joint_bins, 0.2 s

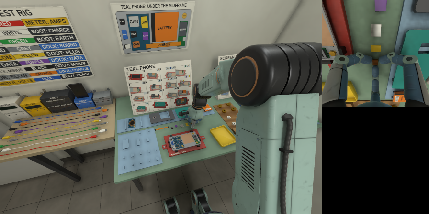R joints 13 21 107 4 42 14, 438 -104 802, -1 0 -100, 87 -50 -1, 20, tips 0 -17 133, 16 9 132, -16 9 133. Torso joints 145. Base. Head -14 46. Camera 62 190 1396, 68 -17 -72, -25 -97 0

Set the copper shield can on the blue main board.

128 128 128 128 128 128 35 128 128 128 128 128 128 128 128 128 128 128 128 128 128 128
